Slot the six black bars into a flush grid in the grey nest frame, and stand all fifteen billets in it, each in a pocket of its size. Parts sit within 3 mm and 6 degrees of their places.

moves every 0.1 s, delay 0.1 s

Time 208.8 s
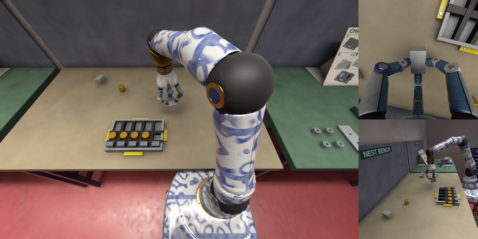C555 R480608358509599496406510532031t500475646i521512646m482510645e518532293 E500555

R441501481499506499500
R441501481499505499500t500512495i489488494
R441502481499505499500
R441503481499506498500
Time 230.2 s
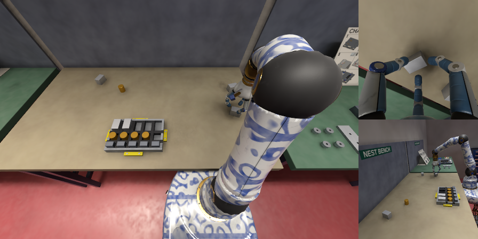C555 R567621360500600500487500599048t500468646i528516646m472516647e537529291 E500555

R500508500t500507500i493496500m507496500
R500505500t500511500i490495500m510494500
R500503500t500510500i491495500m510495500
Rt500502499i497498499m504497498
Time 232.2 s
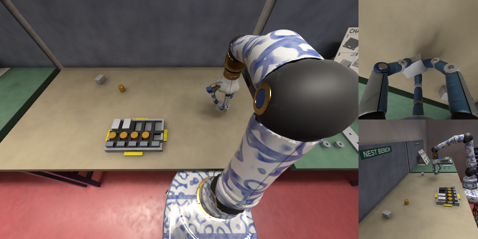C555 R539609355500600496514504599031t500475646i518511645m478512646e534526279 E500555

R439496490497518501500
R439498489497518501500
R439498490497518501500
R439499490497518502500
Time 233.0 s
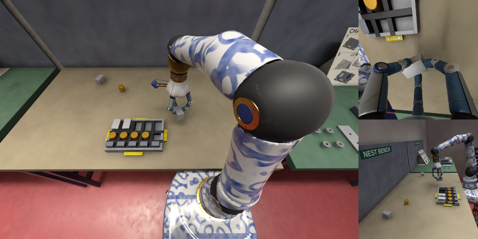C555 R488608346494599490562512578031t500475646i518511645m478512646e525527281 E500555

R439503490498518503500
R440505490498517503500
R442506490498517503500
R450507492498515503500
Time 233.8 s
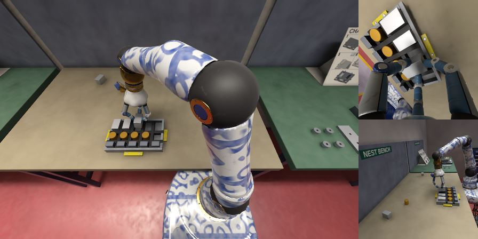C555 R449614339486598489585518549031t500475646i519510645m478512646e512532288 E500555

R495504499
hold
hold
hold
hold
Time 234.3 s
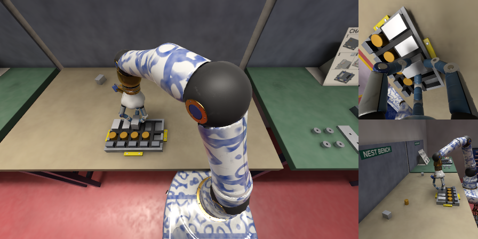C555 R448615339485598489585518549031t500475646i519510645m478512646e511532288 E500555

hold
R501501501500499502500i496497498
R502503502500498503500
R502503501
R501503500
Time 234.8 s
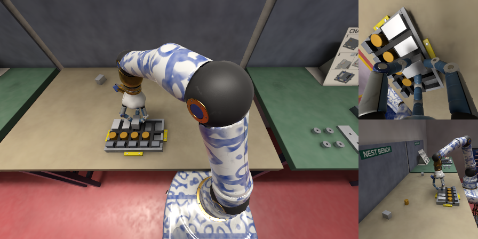C555 R448616340483598489584521550032t500475646i519510645m478512646e512532288 E500555

R501502501
R503501503
Re498500498
R501500501
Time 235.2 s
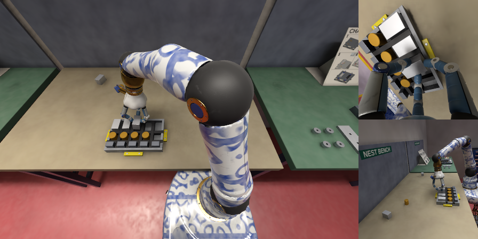C555 R449617340483598489584521550032t500475646i519510645m478512646e511532288 E500555

R498502499502500497500
R497503498504500494500
R496503497506500492500t500511496i497498499m510489494
R496502497506500492500
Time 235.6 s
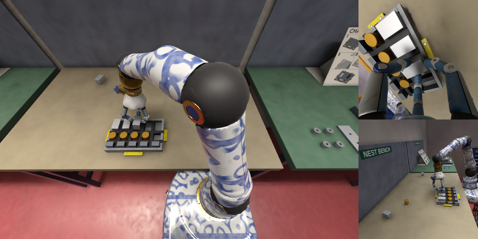C555 R449618340488599493585514551032t500475646i519510645m478512646e509532287 E500555

R496502498504500493500
R497501498503500496500
R499501499
hold
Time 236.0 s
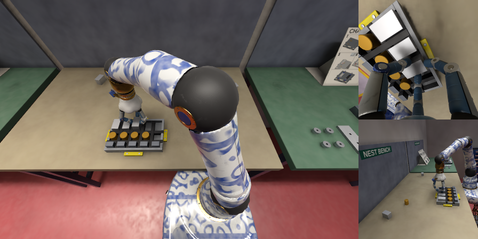C555 R447619339496600498586504551032t500475646i519511645m478512646e507533287 E500555

hold
hold
hold
R500501499
R500504499
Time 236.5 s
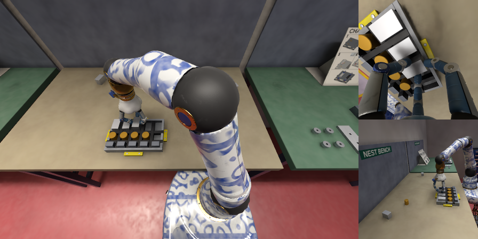C555 R447619339496600499586504551032t500475646i519511645m478512646e507533287 E500555

R501504500
R501504500t500508497i498498500m508492496
Rt500503499i499499500m503497499
Rt500499500i501500500m499500500
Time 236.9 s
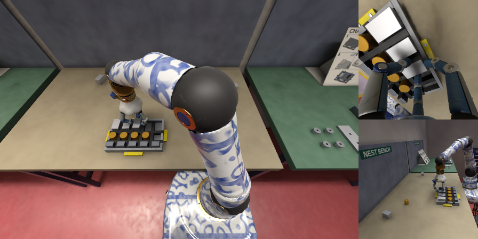C555 R447621339496600499586504551032t500475646i519511646m478512646e506533287 E500555

R500499500500500499500
hold
hold
R500499500t500501500m501499500
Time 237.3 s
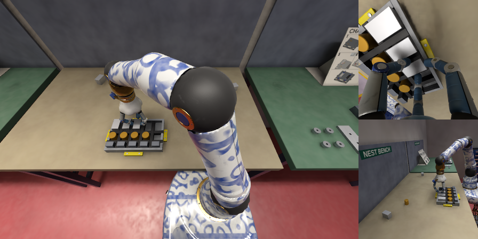C555 R447621339497600499586503551035t500473646i520511645m477513646e506533287 E500555

R500496500
R500493500t500498500i502502500m499500500
R500491500t500497500i503502500m497501500
R500492500i505503501m496502500
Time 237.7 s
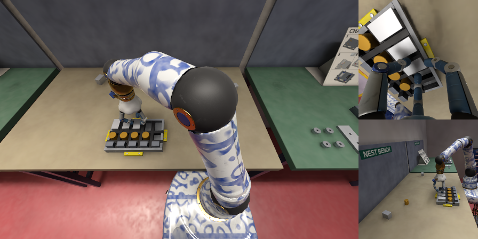C555 R447619339497600499586503551037t500472646i521512645m476513646e506533287 E500555

Rt500497500i505503501m497502500
Ri504503501m498502500
hold
hold
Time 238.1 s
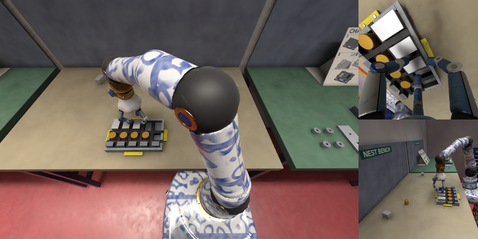C555 R447618339497600499586503551045t500469646i526515646m473515646e507533286 E500555

R506495503500499500500i501501500
R513490506500497500500t500499500i502501500m499501500
R526488513500491500500
R537489519500485500500
R547491524500481500500
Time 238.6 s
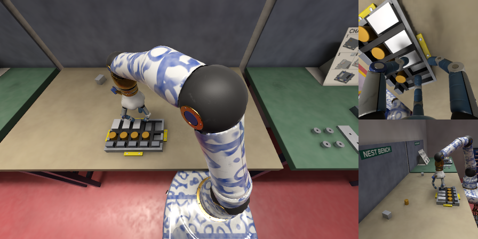C555 R455614343497600499581503559048t500468646i528516646m472516646e512531286 E500555

R552493526500478500500
R554495528500477499500
R554496528500477499500
R554497528500477499500
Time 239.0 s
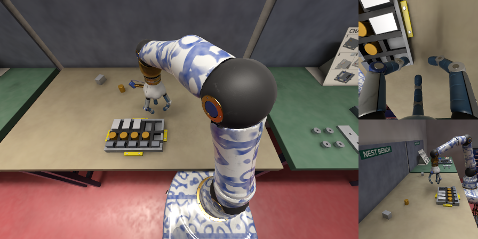C555 R477611354498600498558503582048t500468646i528516646m472516646e519529287 E500555

R554497527500477499500
R554498527500477499500
R555499528500477499500
R554500528501477500500
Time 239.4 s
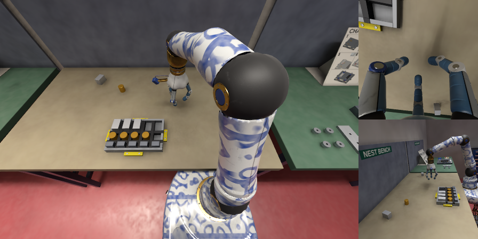C555 R500610366499600498527503596048t500468646i528516646m472516646e524530292 E500555

R554500528501477500500
R555501528501477500500
R554501528501477499500
R554502528501477499500
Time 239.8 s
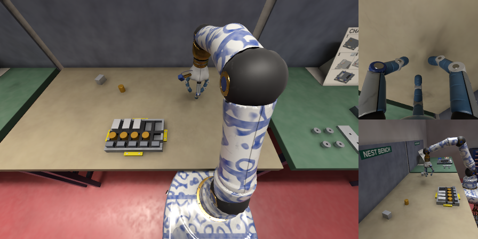C555 R523611378499600498494502600048t500468646i528516646m472516646e529533300 E500555

R555502528501477500500
R555504528501477500500
R555504527501477500500
R554506528501477500500
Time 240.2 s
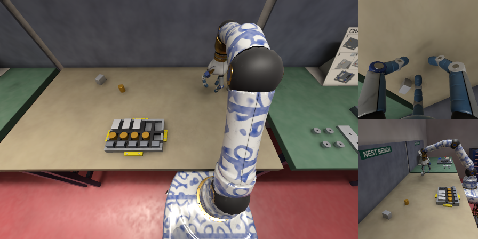C555 R547612390499600499461501592048t500468646i528516646m472516646e537540312 E500555

R552507527501478500500
R544508523501482500500
R534508518501486500500
R524508513501491499500
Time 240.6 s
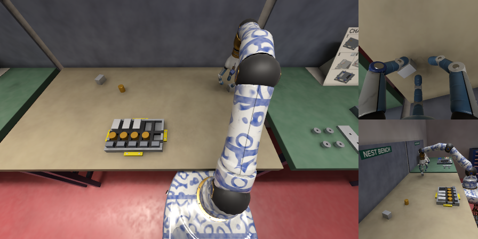C555 R567615400499600499436500577048t500468646i528516646m472516646e547550323 E500555

R518508509501495499500
R510506505
R504504502
R500502501
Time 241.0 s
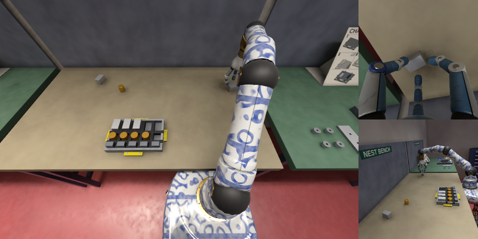C555 R574618403499600499431500573048t500468646i528516646m472516646e550554326 E500555

hold
hold
R499501501500499500500
R499504501500498500500
R499507501500498500500
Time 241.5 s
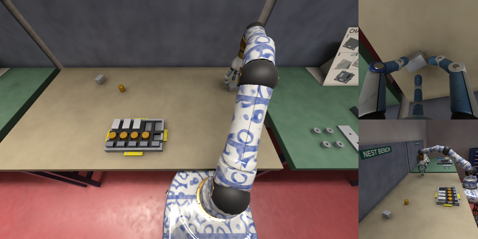C555 R573618404500600500431500572048t500468646i528516646m472516646e550554326 E500555

R499509500501498500500
R499510500
R500509500t500501500i498499500m502499500
R500507500t500507500i493496500m507496500
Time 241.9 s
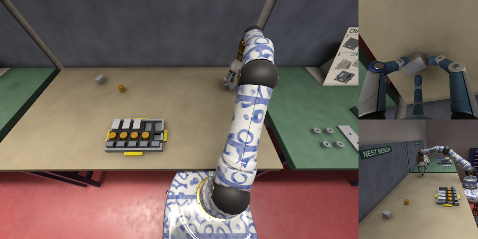C555 R573622404500600500429500570048t500468646i528516646m472516646e550554326 E500555

R500504500t500511500i490494500m510494500
R500502500t500511500i490494500m510494500
Rt500500499i498499499m502499499
Rt500503498i496498497m506495496
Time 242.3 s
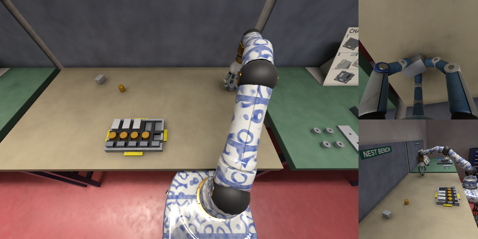C555 R573624404500600500429500571033t500475647i520511647m478514648e550554326 E500555

Rt500507496i492495495m511492493
Rt500509496i491495495
Rt500511496i490495496m512491494
Rt500509497i493497498m509492496
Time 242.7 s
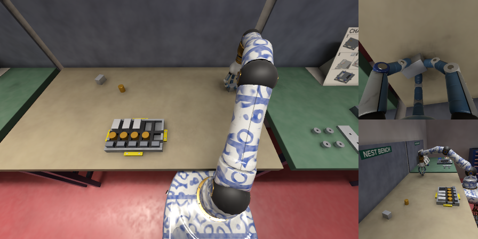C555 R573624404500600500429500571031t500475646i518510645m480513646e550554326 E500555

Rt500507498i496498499m507493497
R500498500
R500492500m507492497
R499484499
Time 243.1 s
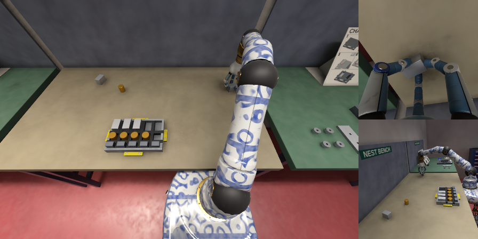C555 R573624404500600500429500571032t500475646i519511645m479513646e550554326 E500555

R492475495500503499500
R481470490499507499500i495497498m509492496
R466475481498515499500t500509497i494496497m510491495
R455483475498521499500t500510496i492495496m511490494
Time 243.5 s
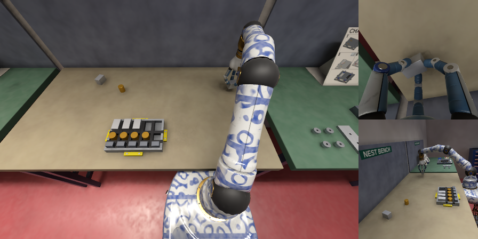C555 R568614401501600500435501576031t500475646i518511645m479513646e545548321 E500555

R449489471498524498500t500511496m512489494e468474473
R447492470498525498500
R447494470497525499500i493495497
R448495470497525499500
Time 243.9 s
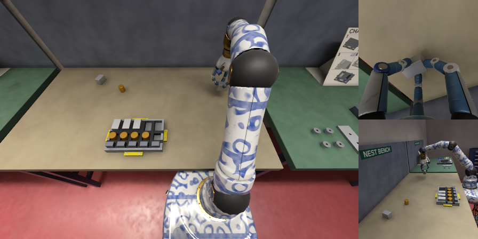C555 R546610389502600497465504594031t500475646i518510645m479512646e533538309 E500555

R449497471497525499500
R447497470497526500500
R448498470497525500500
R447498470497525500500
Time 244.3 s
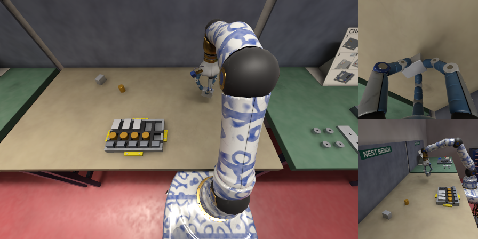C555 R524609376501600493501507600031t500475646i518510645m479512646e526533299 E500555

R448499471497525501500m511488494
R448500470497526501500
R448501470497526501500
R448501471497525501500
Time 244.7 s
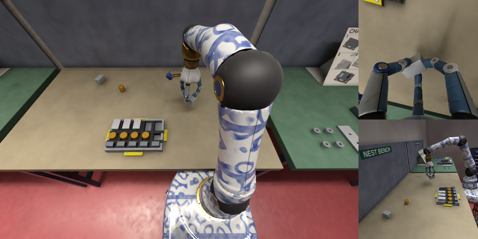C555 R502609363497599489538511592031t500475646i518510645m479512646e522530292 E500555

R449502471497525502500i494496498
R449502470498525502500
R450504470498525502500
R452505472498524502500
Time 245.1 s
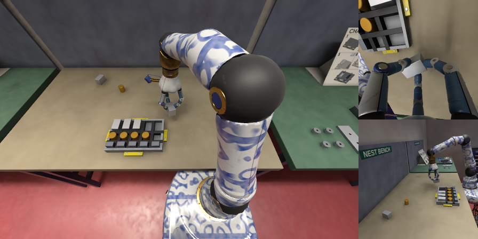C555 R480610351491599488568515572031t500475646i518510645m479512646e520529286 E500555

R459506477499520502500
R467506481499516502500
R477506487499510502500
R484507491
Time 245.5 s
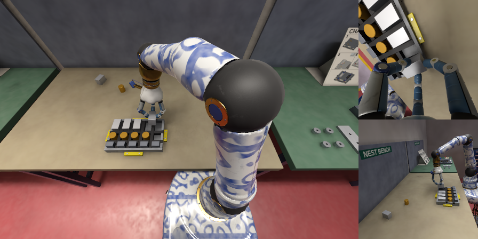C555 R464613341486598489585518550031t500475646i518510645m479512646e517529284 E500555

R491506495500501501500
R497503498
R500501499t500512495i495496498m511488493
R500500500500500500500
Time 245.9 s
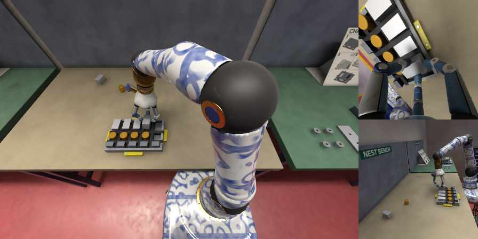C555 R460615340485598489585518549031t500475646i518510645m479512646e517529284 E500555

R500499500
hold
hold
hold
R501501501499500501500
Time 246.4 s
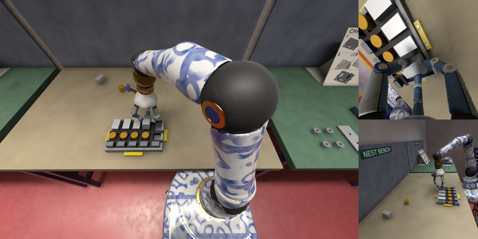C555 R460615339485598489586518549031t500475646i518510646m479512646e517529284 E500555

R501502501499499502500
R501503501499499502500
R501503501i496497498m511487493
R502502502
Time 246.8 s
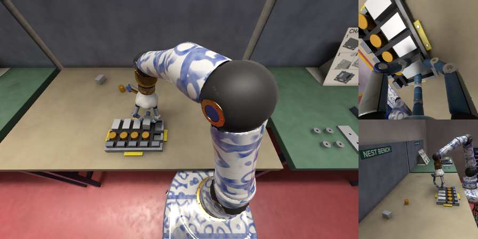C555 R460617340483598488585521549031t500475646i518510646m479512646e517529285 E500555

R503500503
R502500502
R501501500500500499500
R499502499502500496500
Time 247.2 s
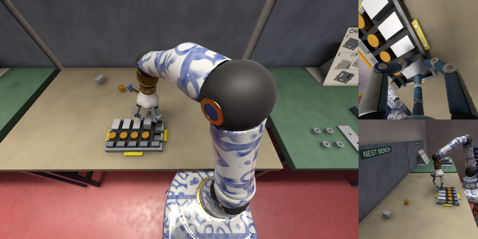C555 R461617341483598488585520549031t500475646i518510645m479512646e516530285 E500555

R497503498504500494500
R495503497505500492500
R495502497506500491500
R496501497505500493500
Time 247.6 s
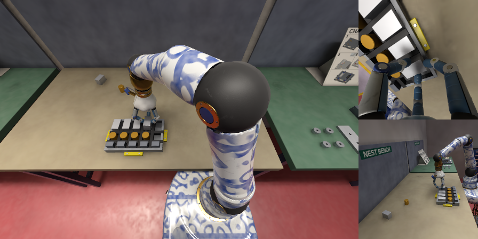C555 R460619340494600495586508550031t500475646i518510645m479511646e514530285 E500555

R498501498503500496500
hold
R500500500
Ri497497499
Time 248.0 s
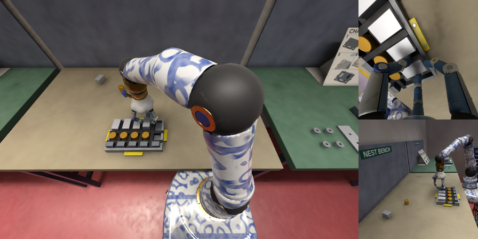C555 R459619339498600497587503550031t500475646i518510645m479511646e513530284 E500555

hold
hold
R500501499
R500503499
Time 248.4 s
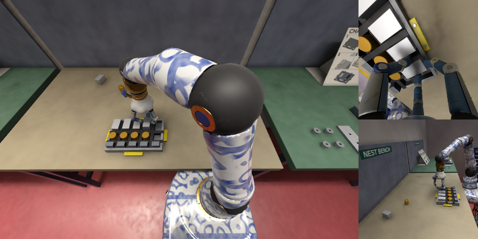C555 R459620339498600497587503550031t500475646i518510646m479512646e513530284 E500555

R501504499
R501504500t500509497i498497499m509491496
R500502500t500503499i499499500m503497499
Rt500499500i501500500m499500500
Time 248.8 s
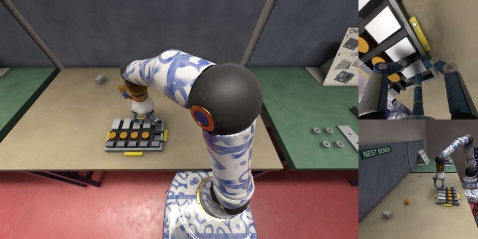C555 R460621339498600497587503550032t500474646i519510646m479512646e512530284 E500555

Rt500499500i501501500m499500500
Rt500499500i501501500
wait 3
Rm500499499
Rt500500499
hold
R500496500
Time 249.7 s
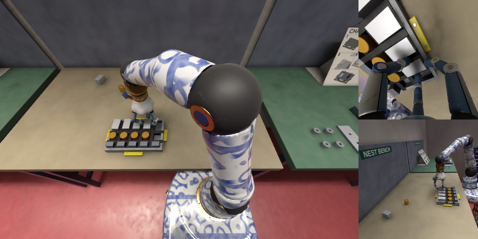C555 R459621339498600497587503550035t500472646i520511646m477513646e512530284 E500555

R500493500t500497500i503502500m497501500
R500492500t500496500i507504500m496503500
R500492500t500497501
hold
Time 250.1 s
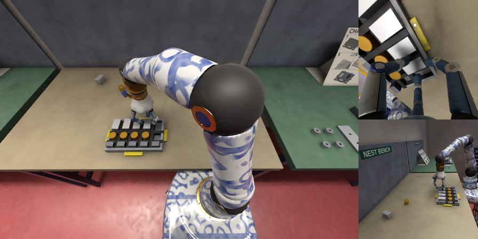C555 R459618339498600497587503550043t500469646i525514646m474514646e513530284 E500555

R501498500m499501501
Ri501501500
hold
R500499500
R500497500
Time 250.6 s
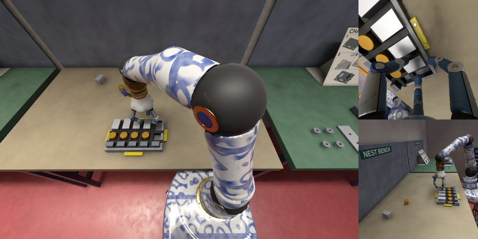C555 R460618339498600497587503550046t500469647i527515646m473515647e513530284 E500555

R500495500
R500494500
R500495500
R500497500
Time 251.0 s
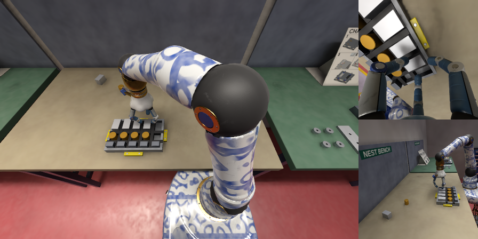C555 R460616339498600497587503550046t500469647i527515646m473515647e514530283 E500555

hold
hold
hold
B500502500
B500506500
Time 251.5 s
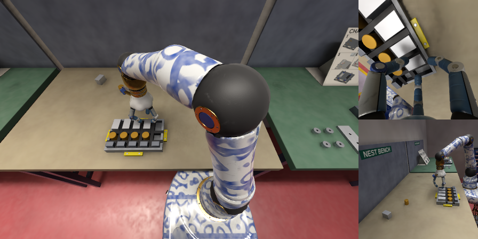C555 R460615339498600497587503550046t500469647i527515646m473515647e514530283 E500555

B500511500
B500515500
B500519500
B500524500
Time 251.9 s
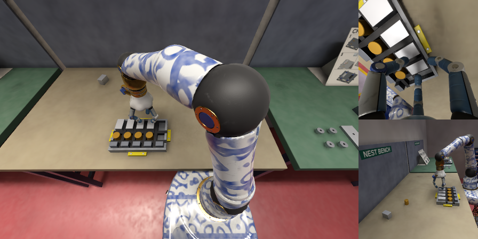C555 R460615339498600497587503550046t500469647i527515646m473515647e514530283 E500555

B500528499
B500531499
B500535500
B500540500
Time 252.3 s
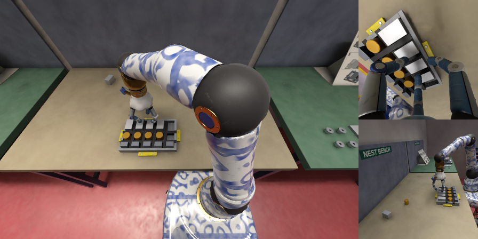C555 R459615339498600497587503550046t500469647i527515646m473515647e515530283 E500555

R499500500 B500542500
B500545499
B500548499
B500549500
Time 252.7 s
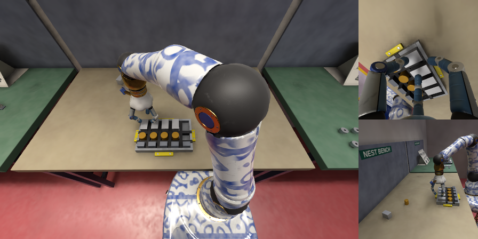C555 R460615339498600497587503550046t500469647i527515646m473515647e514530283 E500555

B500551500
B500552499
B500554499
B500554500
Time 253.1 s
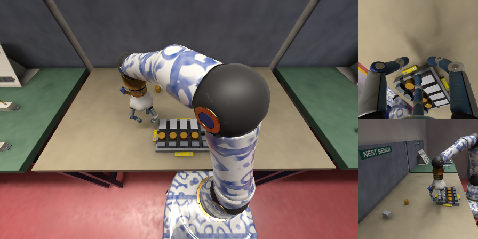C555 R460615339498600497587503550046t500469647i527515646m473515647e514530283 E500555

B500554500
B500554499
B500554499
B500553499
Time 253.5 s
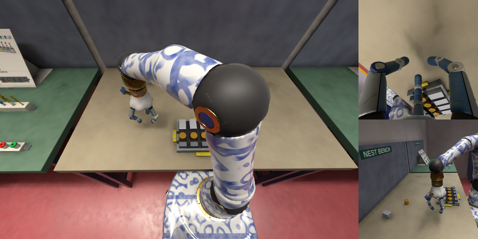C555 R460615339498600497587503550046t500469647i527515646m473515647e514530283 E500555

B500551500
B500550500
B500548499
B500545499
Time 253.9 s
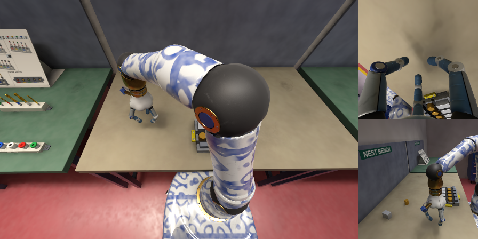C555 R460615339498600497587503550046t500469647i527515646m473515647e514530283 E500555

B500542500
B500540500
B500536500
B500532499
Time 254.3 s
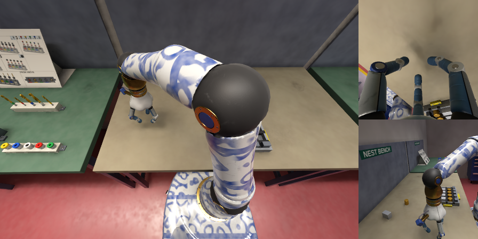C555 R460615339498600497587503550046t500469647i527515646m473515647e514530283 E500555

B500528499
B500525500
B499520500
B499516500
